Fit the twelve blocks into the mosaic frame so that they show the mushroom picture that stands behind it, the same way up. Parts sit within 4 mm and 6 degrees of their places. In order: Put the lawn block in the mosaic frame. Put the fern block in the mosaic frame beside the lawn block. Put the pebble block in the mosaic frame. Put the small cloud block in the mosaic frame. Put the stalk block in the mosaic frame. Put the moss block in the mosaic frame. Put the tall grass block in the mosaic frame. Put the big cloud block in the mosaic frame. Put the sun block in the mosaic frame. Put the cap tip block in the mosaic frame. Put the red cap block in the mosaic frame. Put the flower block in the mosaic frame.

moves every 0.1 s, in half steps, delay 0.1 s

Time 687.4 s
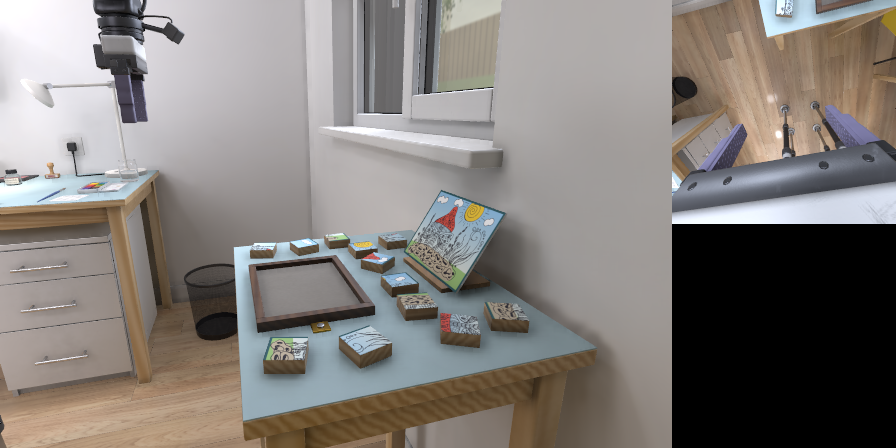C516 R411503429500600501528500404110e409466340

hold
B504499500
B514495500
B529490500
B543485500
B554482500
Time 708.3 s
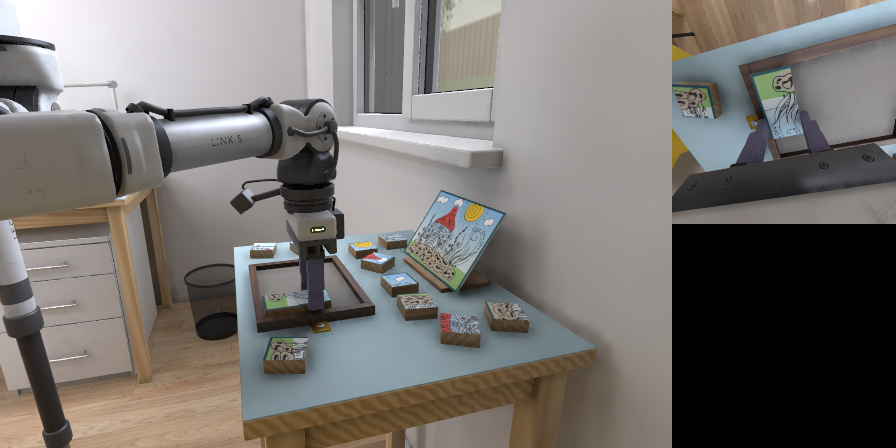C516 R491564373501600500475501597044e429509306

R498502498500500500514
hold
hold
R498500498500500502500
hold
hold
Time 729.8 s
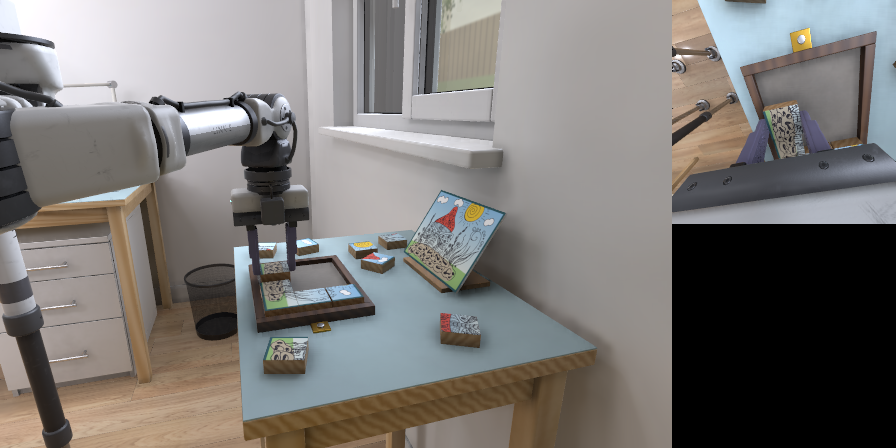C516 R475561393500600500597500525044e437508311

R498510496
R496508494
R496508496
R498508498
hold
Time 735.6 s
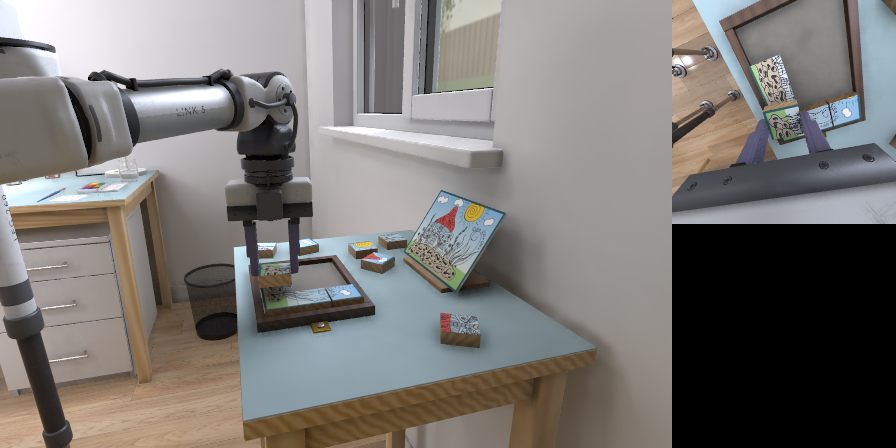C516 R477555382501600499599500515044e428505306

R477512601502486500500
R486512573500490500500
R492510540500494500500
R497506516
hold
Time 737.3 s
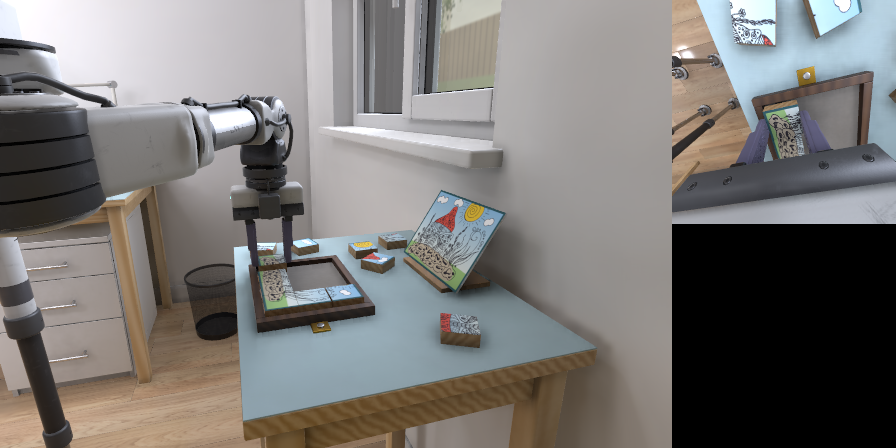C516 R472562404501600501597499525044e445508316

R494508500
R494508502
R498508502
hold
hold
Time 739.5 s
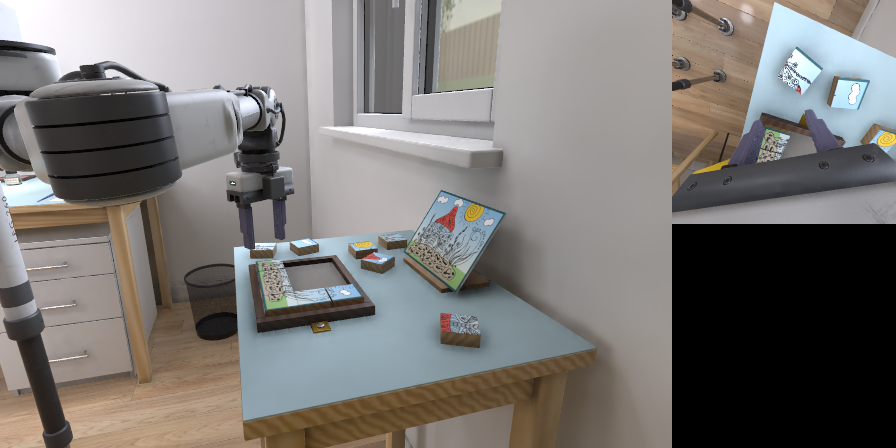C516 R467558419500600500561500579058e457505328

R483514561500418500500
R488516545500440500500
R495510524502466500500
R497506510
hold
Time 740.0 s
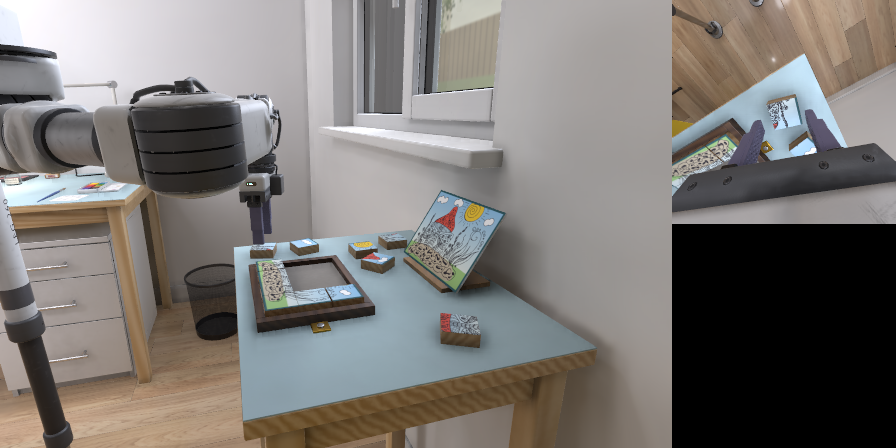C516 R463560432500600500505500600058e467507341

hold
hold
R500512500e498498500
R500524500
R500528500
R500526500
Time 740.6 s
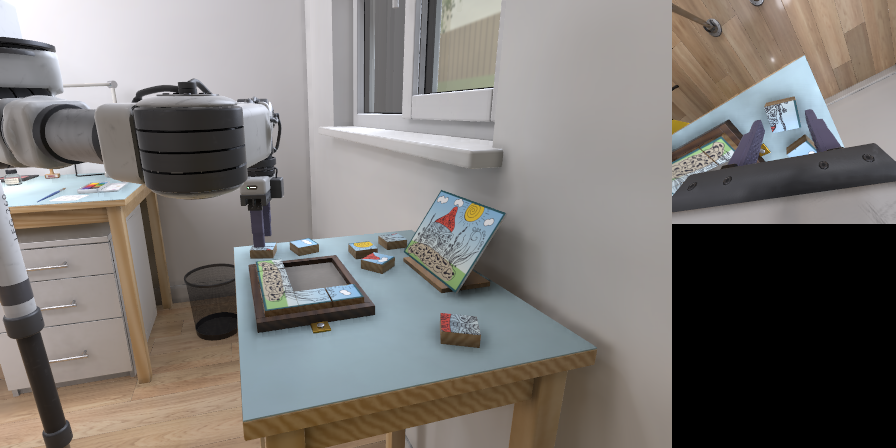C516 R463562432500600501502499600058e467507341

hold
R500504500
hold
hold
R500500500500500500478
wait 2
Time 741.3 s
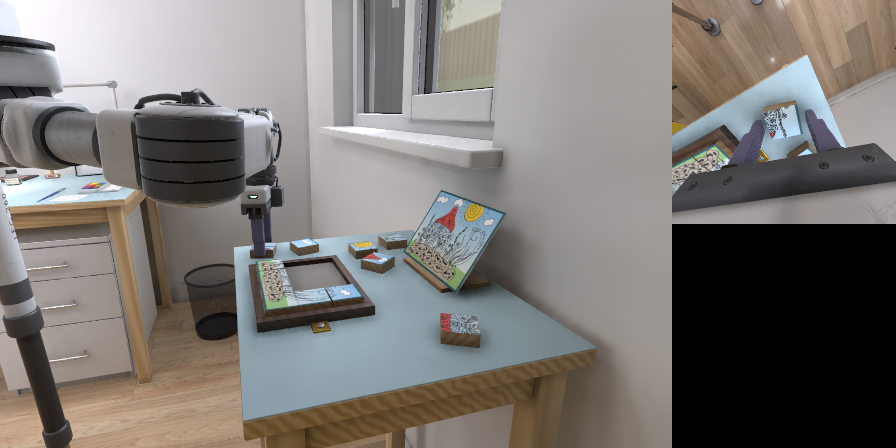C516 R463566432500600501503499600058e466509341

hold
hold
hold
R500486500
R500464500
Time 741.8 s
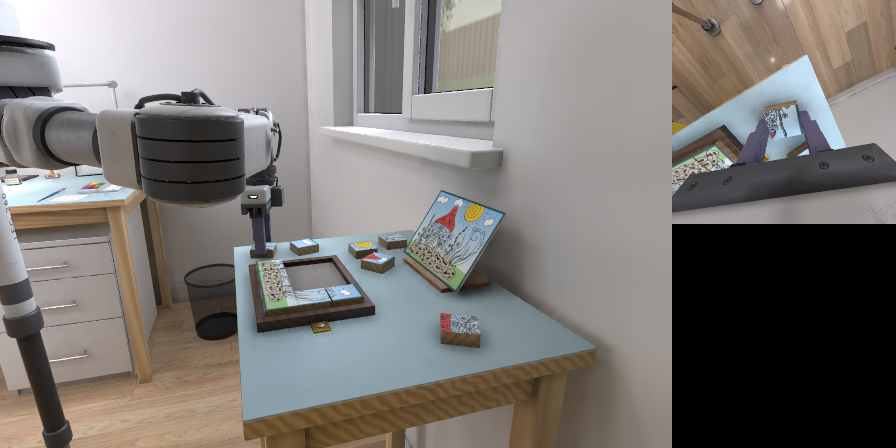C516 R463566432500600500503500600044e466509341

R506452492500496500490
R517458475498492500500
R537472450498486500500
R556484425500478500500e452490435
R567494410500472500500
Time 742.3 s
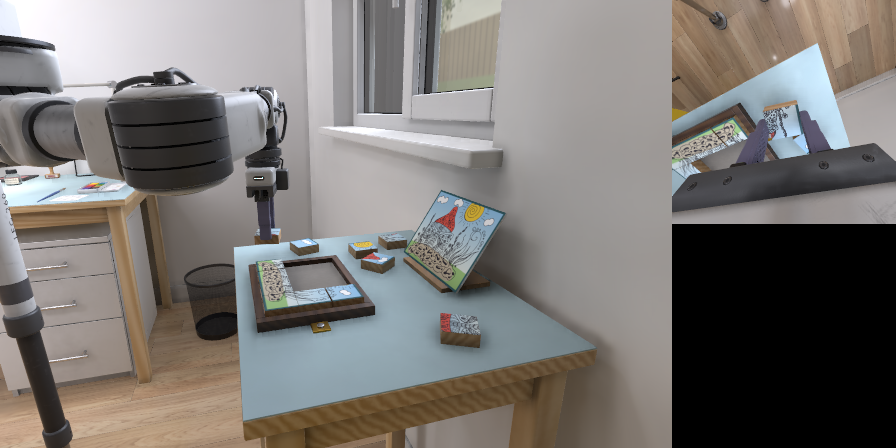C516 R468556426501600500495500600044e464506337

R569504406500472500500
R558510421500476500500
R541514444500482500500
R522512469
R509506487498496498500
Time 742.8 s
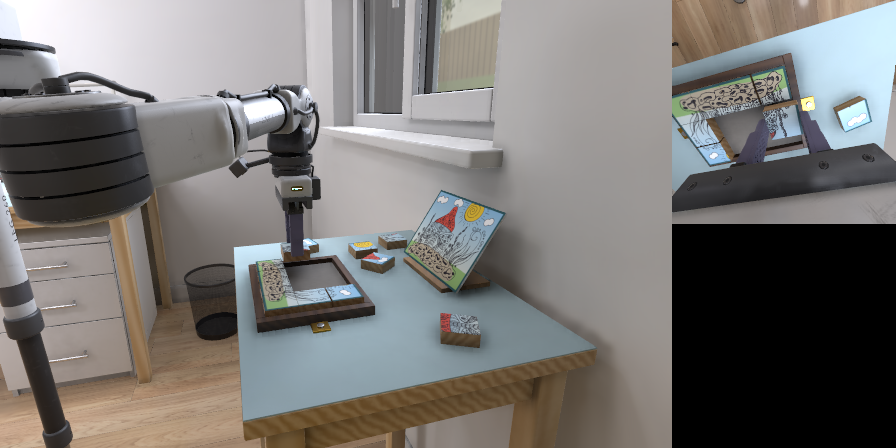C516 R482558407500600501476499597044e452508322

hold
hold
hold
R500502500
R500506500
R500508500
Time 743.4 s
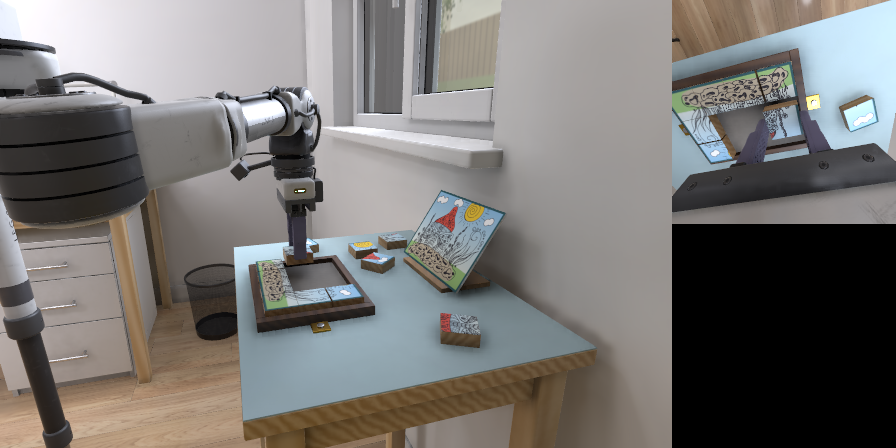C516 R483558406501600500475500597044e451508321

R500510500e498500498
R500510500e498496496
R498510500e498498496
R498512500e500508502
R500508500e500506502
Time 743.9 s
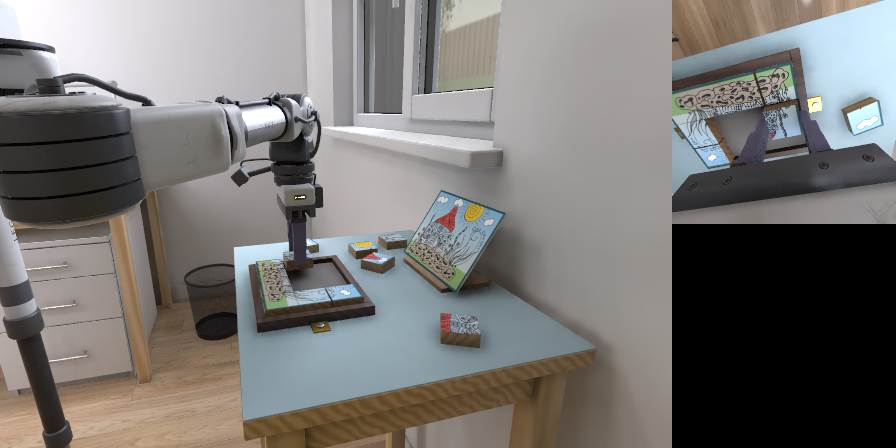C516 R483561406501600500475500597044e451508321

R498510502
R496512504
R494508504
R496508502
R498506502
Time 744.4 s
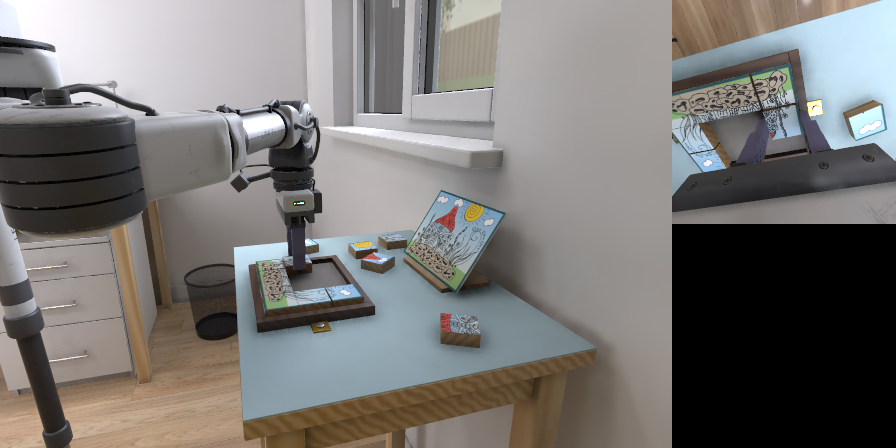C516 R482563407501600500475500597044e451510321

hold
hold
R498500500502500500514
hold
hold
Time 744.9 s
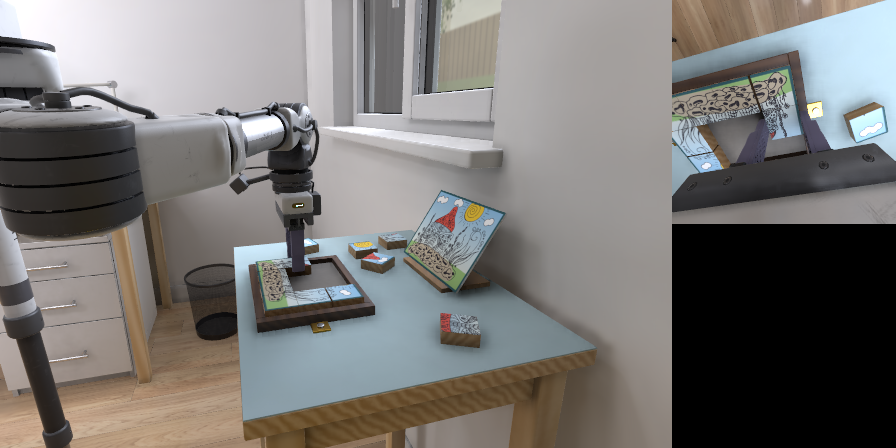C516 R482564407501600500475500597044e451510321

hold
hold
hold
R502498500
R502484500
R500470502
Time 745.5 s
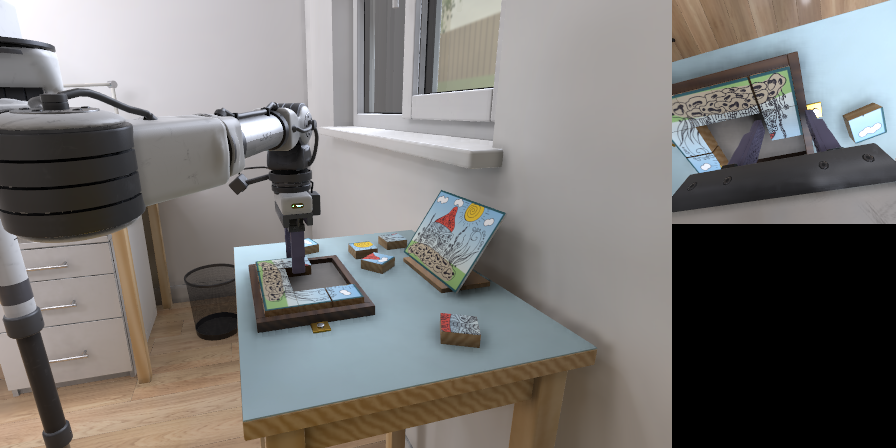C516 R482564407501600500475500597058e450510321

R501466516498496500500
R502474536500490500500
R504486568500484500500
R505492592500478500500e566488577
R506502606500474500500e571490590
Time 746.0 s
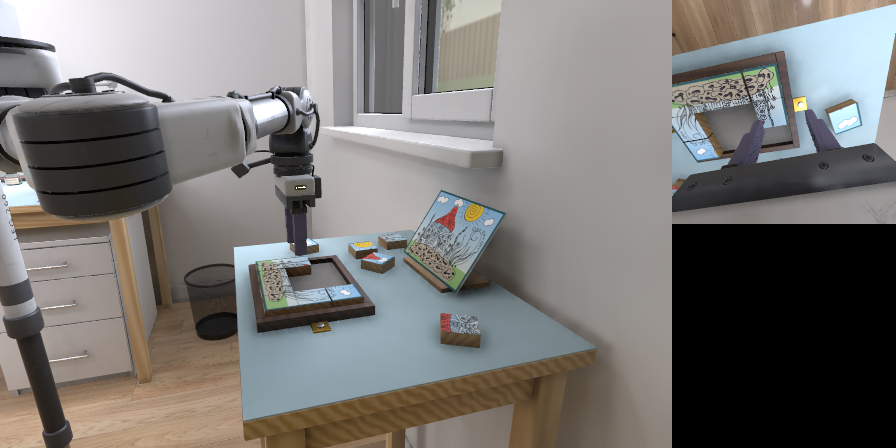C516 R482558414501600500469500595058e456508327

R506510602500474500500e561496587
R504516580500482500500
R503514554500488500500
R501512526
hold
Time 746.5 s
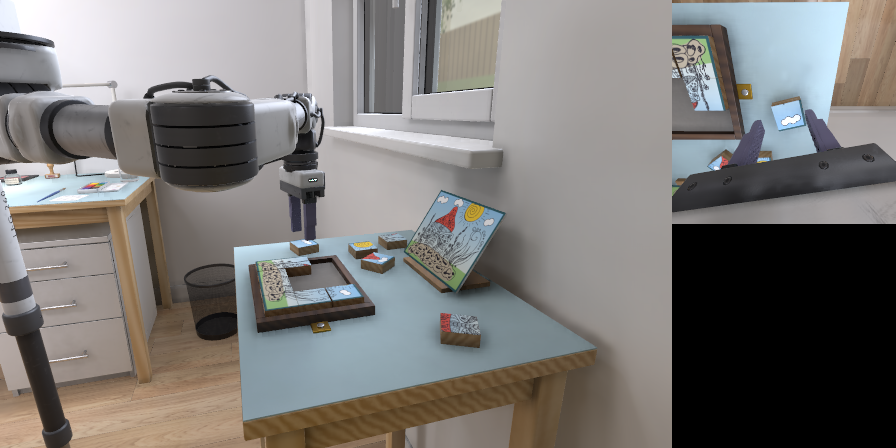C516 R483560435501600499453501588058e469507346

hold
R500500500
hold
R500506500
R500518500
R500526500
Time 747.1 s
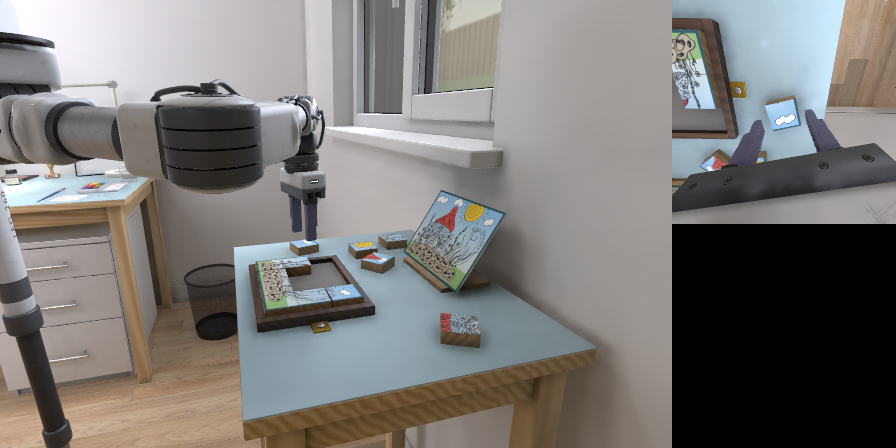C516 R483560437501600500452500588058e470507347

R500526500
R500518500500498500500
hold
hold
hold
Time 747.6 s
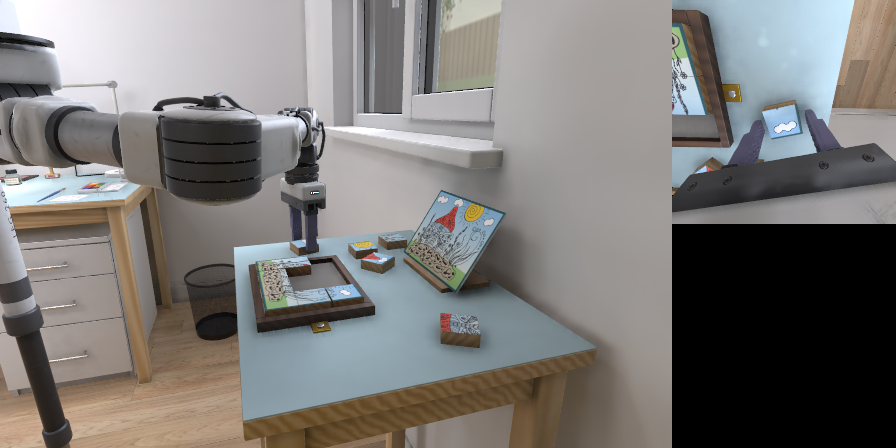C516 R483566437501600500451500587058e469510347

R500500500500500500478
hold
hold
hold
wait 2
R500488500
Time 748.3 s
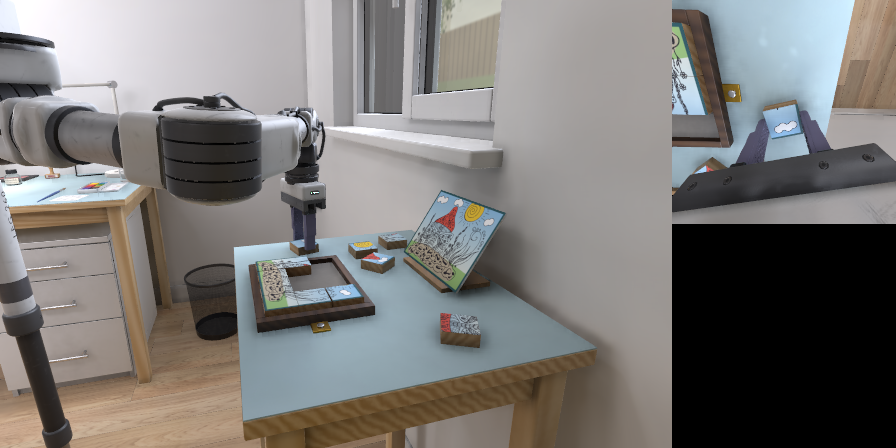C516 R483566437501600500451500587044e469510347

R500466500
R504452492500502500500
R509456475500506500500
R517470451500514500500e478480457
R528482424500520500500e462490436
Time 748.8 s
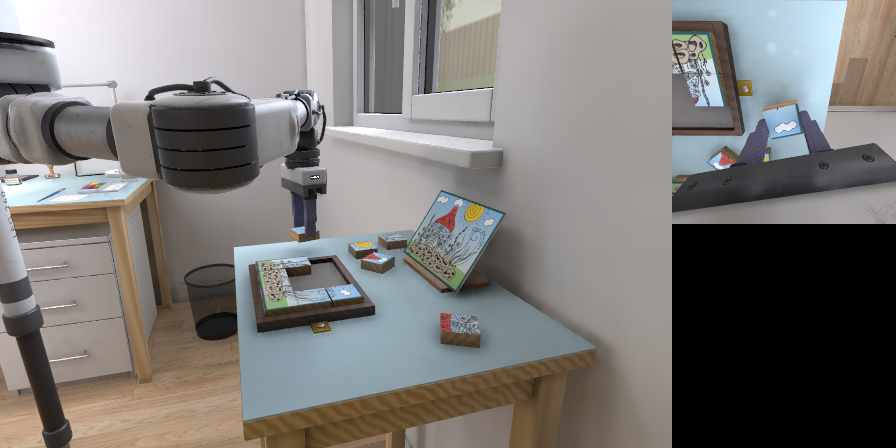C516 R484557434501600500454500589044e469507345

R535492406500524500500e452496427
R537504402500526500500e448506429
R533512414500522500500e455508444
R525514439498516500500e470506466
R514512463498510500500e483500481
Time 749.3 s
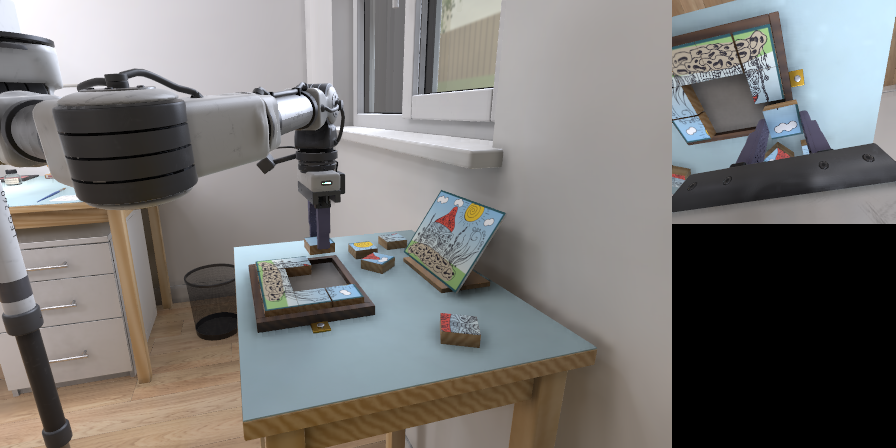C516 R493557412501600501472500596044e458507329

Re494500492
hold
hold
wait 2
R500504500
R500508500
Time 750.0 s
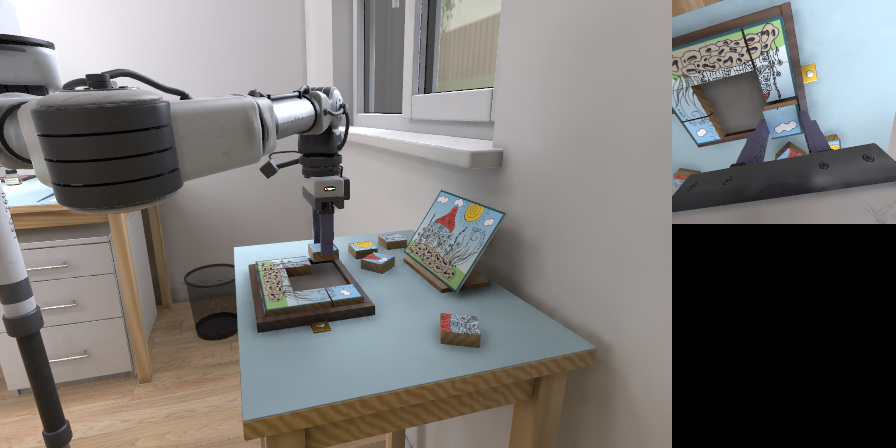C516 R494558409501600500475500597044e456507327

R500510500
R500510500
R498510500
R496510498
R496510500
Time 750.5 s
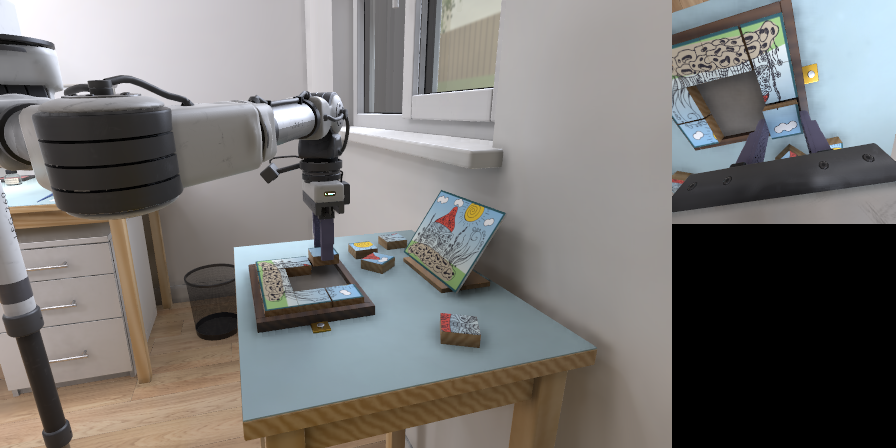C516 R494560409501600500475501597044e456508327

R498510500
R500510504
R500510504
R500508506
R500508504
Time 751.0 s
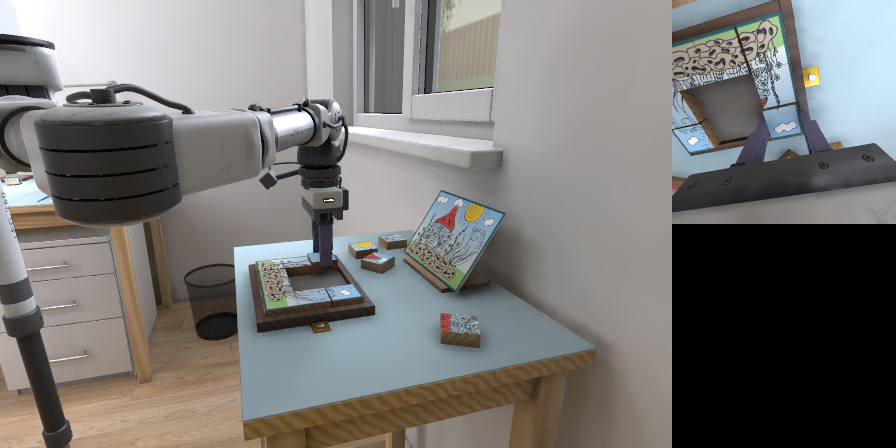C516 R493563409501600500475500597044e456509327

hold
hold
hold
R500500502502500500510
R500500502502500500509
hold
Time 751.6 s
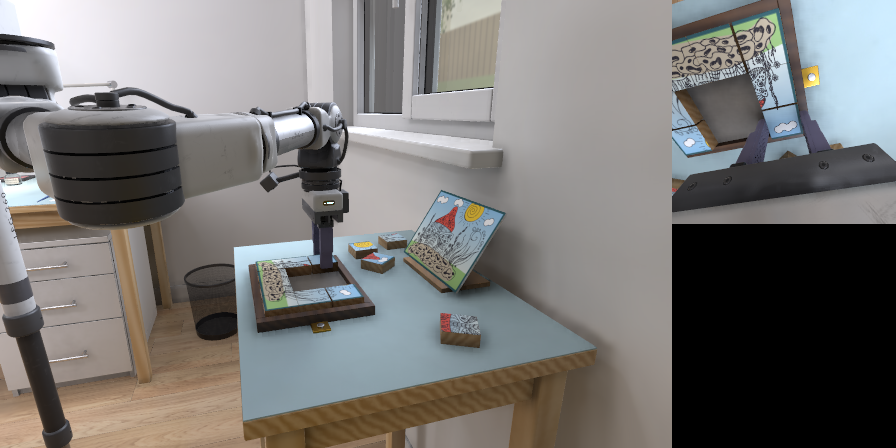C516 R494564410501600499475501597044e456510327

hold
hold
hold
R500492498
R500476498
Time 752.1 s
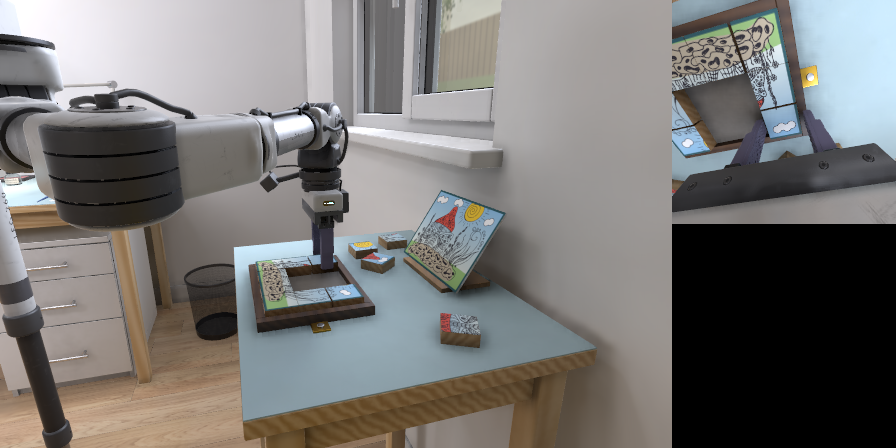C516 R494564410501600500475500597053e456510327

R506466504
R517468517
R534480534500498500500
R553490555e547486560
R566498569500496500500e554488573
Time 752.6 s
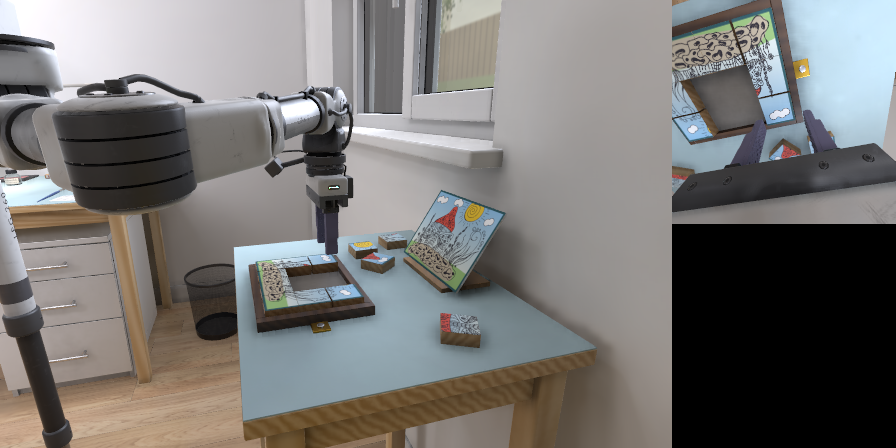C516 R497558413501600500474500597053e459507330

R568506572500496500500e555492583
R560514563500496500500
R545516546
R525514527
R511508511
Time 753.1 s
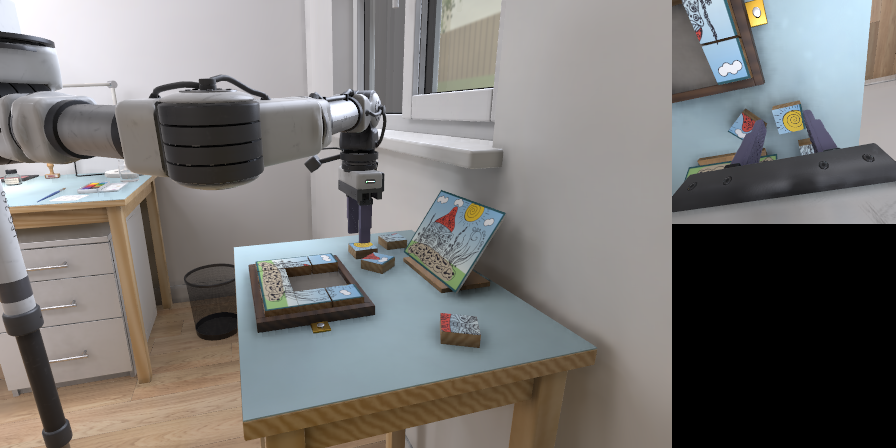C516 R511559429500600500472500596053e470507348

hold
hold
hold
R500512500
R500524500
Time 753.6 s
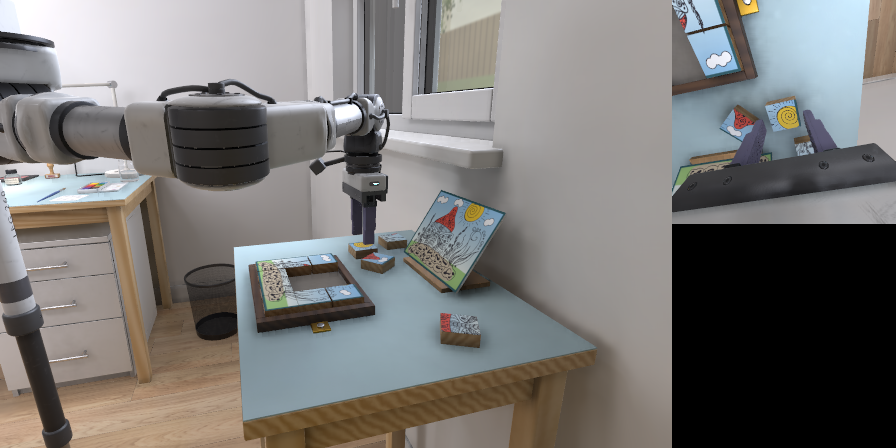C516 R513560430501600500472500596053e471507349

R500528500
R500520500
R500510500
R500504500
hold
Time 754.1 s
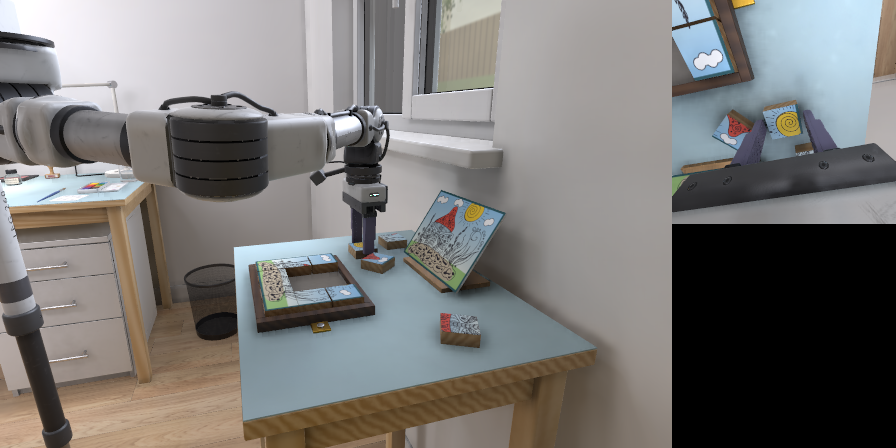C516 R513565430501600500472500596053e471510349

hold
R500500500500500500483
hold
hold
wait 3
R500488500
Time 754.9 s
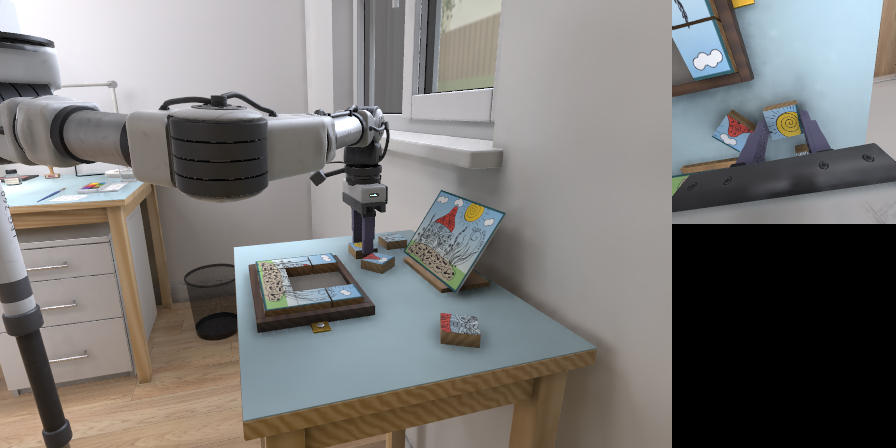C516 R513565430501600500472500596044e471510349

R500464500
R498450492500508500500e500472496
R493456478500524500500e491472478
R486472455500548500500e480484459
R476484431500574500500e467492440
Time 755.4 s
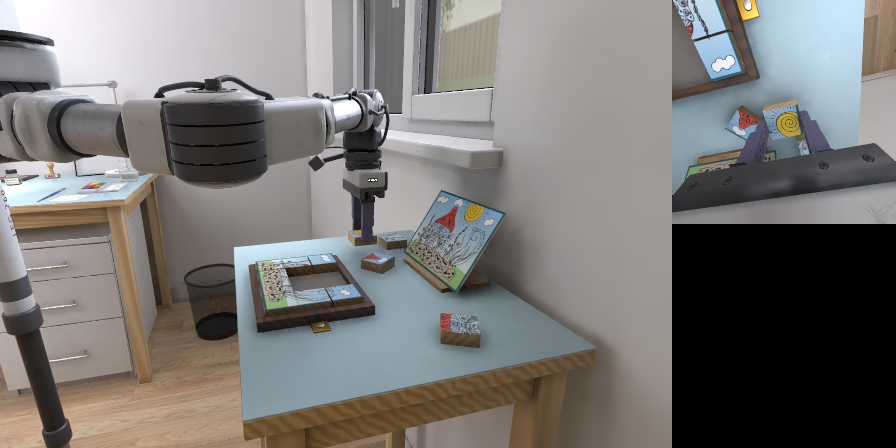C516 R512558429501600500478500598044e470506348

R471488415500592500500
R467494410500598502500
R467498410500600502500
R467502410500600502500e440504431
R469504412498598500500e438500435
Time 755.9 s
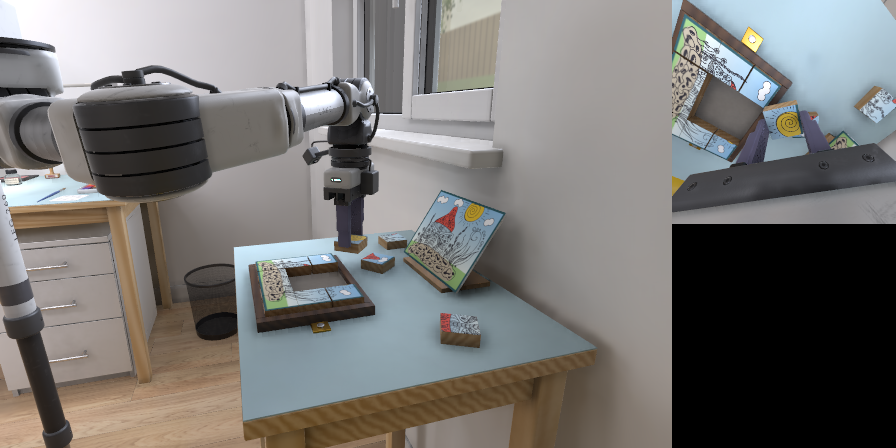C516 R505555409501600501550499586044e459506330

R471508415498594500500e437504439
R476514429500580500500e445510453
R483514449500558502500e460508468
R488510471500532502500
hold
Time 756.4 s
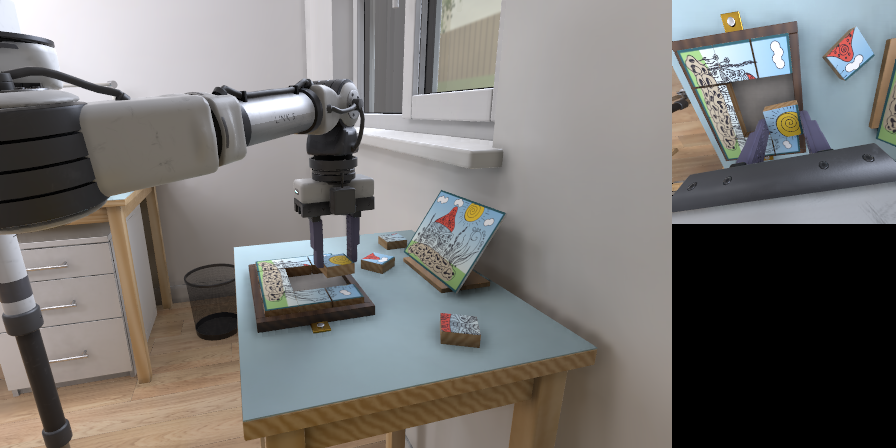C516 R499557390501600500595499531044e445508316

R500502498500504500500
hold
hold
hold
R500504500
R500508500
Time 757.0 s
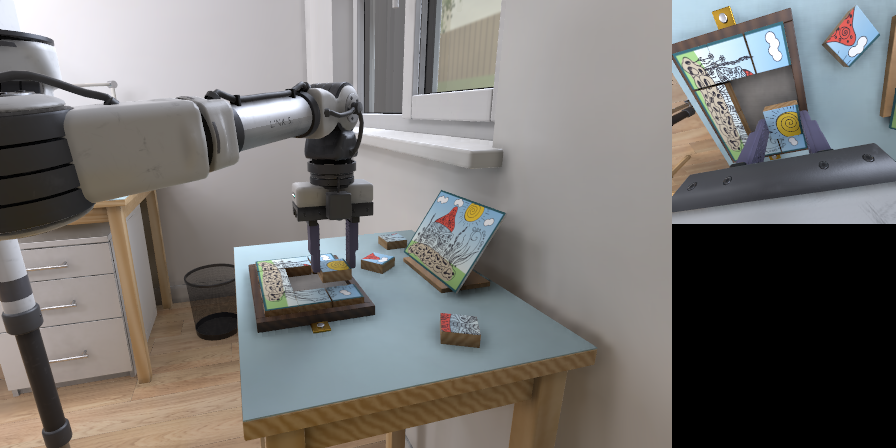C516 R499558388500600500597500525044e444508316

R500510500
R500510500
R500510500
R500510498
R500510498
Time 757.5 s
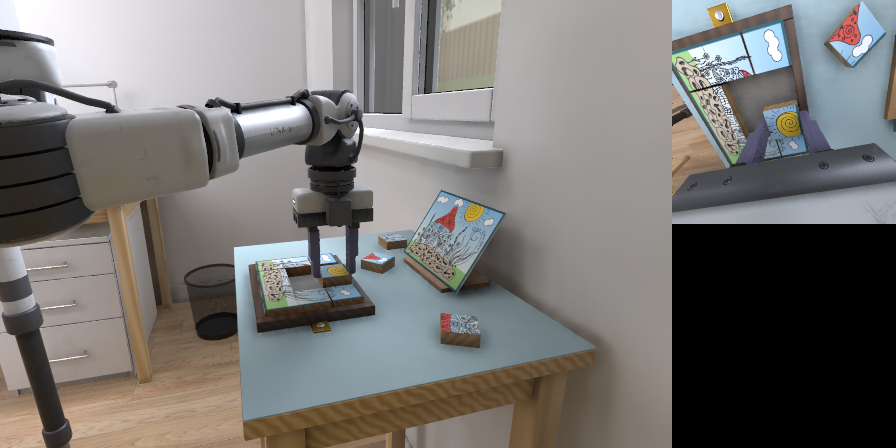C516 R499560388500600500597500525044e444509316

R500510500
R502510500
R506510498
R506508496
R504506498
